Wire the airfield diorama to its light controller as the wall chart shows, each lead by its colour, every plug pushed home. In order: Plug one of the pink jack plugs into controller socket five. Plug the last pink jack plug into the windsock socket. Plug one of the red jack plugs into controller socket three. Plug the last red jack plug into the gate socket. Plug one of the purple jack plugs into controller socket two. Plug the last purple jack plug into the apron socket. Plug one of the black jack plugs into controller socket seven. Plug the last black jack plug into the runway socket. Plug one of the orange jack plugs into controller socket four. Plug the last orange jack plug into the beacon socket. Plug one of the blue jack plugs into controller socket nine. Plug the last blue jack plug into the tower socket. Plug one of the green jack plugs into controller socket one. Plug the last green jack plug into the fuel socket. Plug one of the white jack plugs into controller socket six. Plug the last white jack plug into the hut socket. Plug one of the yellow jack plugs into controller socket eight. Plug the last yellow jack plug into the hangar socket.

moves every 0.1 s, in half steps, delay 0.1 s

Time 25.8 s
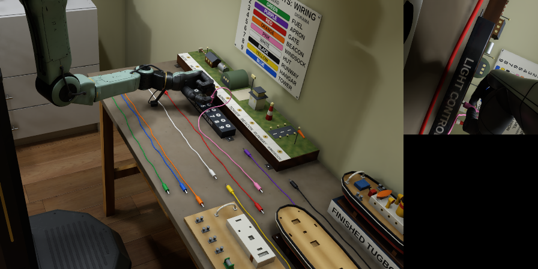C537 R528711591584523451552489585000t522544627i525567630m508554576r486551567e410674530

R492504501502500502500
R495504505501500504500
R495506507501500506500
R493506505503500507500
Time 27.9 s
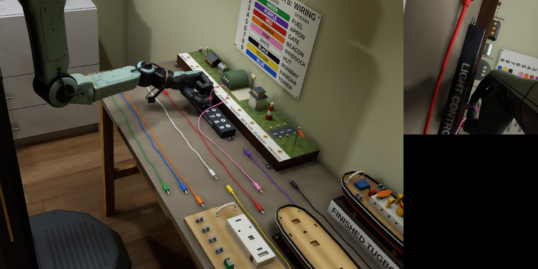C537 R527714591582535455552489585000t521543628i525567630m508554576r486551567e409674529

R496512501
hold
hold
R496506499t504508496i502492495
R494502499t499500500i500499500
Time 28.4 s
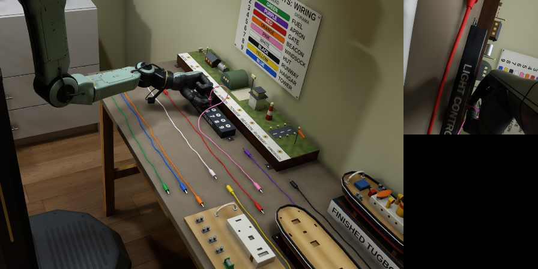C537 R527715591582536454552489585000t521543628i525567631m508554576r486551567e409674529

R491498503t500499500i500501500
R487492504t499499500
R480482509502500502500t500498500i500500499
R474472512503502505500i500500499
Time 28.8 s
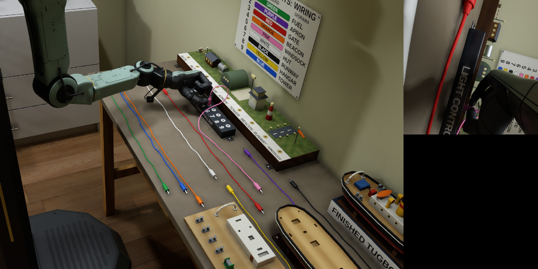C537 R525714592582536454552490585000t521543628i524569631m508554576r486551567e408674528

R474456508508510512500t500495500i499506500m500499504r500499503
R482444499515520521500t501492501i499509500m500498508r500497507
R500450476520538526500t501492500i499510500m500498509r500497508
R518464454524556528500t501495500m500500507r500498508
